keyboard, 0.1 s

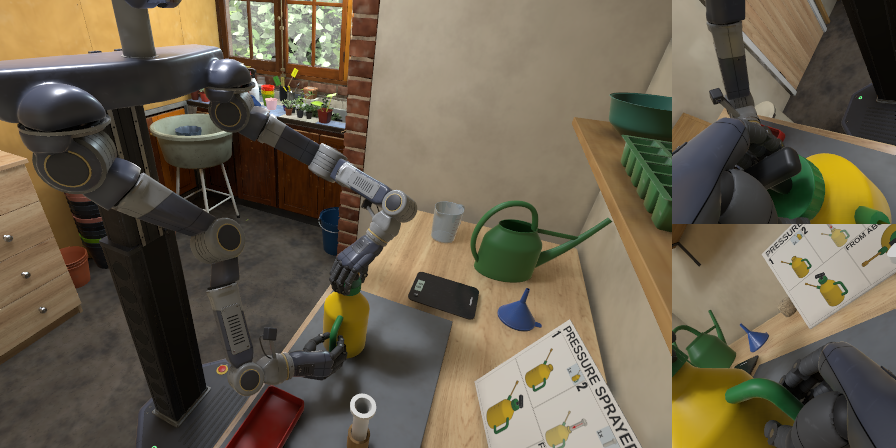R 30 730 649, 41 21 89, 91 0 -42, 18, tips 15 30 125, 21 64 125, 4 64 125, -13 65 122, -27 66 109. L 67 617 738, 0 100 0, 89 0 46, 56, tips 15 -12 124, 22 -83 125, 4 -82 125, -13 -75 121, -27 -77 109. Base. Camera 855, 3 51 86, 100 -5 0

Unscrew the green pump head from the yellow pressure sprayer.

R> x1 L> q13 x14 thumb 0 4 1 index 0 -2 0 middle 0 -1 0
